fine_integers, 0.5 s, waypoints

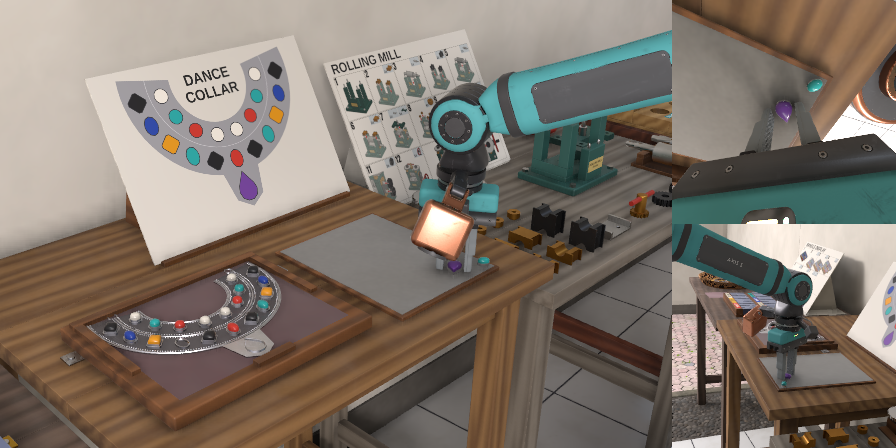R 614 13 844, 0 0 -100, -96 -27 0, 30. Camera 255 1126 1450, 40 -81 -43, -89 -45 1
61438,1293,84402,-25054,18938,-50,3011

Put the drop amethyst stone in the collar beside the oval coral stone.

61396,1333,86060,-25051,18932,-54,0
